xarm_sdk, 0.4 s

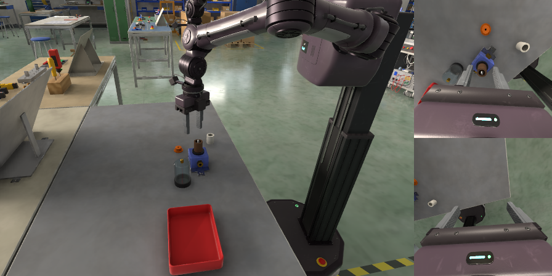R 553 -268 1125, 0 0 -100, 0 -100 0, 110. L 549 168 997, 1 0 -100, -73 -69 -1, 46. Camera 523 923 1400, -3 -86 -51, -100 2 2
right.set_servo_cartesian([552.5, -268.4, 1124.7, -179.9, 0.1, 0.0])
right.set_gripper_position(850)
left.set_servo_cartesian([549.4, 168.4, 997.4, -179.6, 0.0, -46.7])
left.set_gripper_position(358)

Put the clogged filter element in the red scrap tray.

right.set_servo_cartesian([552.7, -268.5, 1124.6, -179.9, 0.1, -0.1])
left.set_servo_cartesian([530.2, 190.0, 964.3, -179.7, 0.2, -46.7])
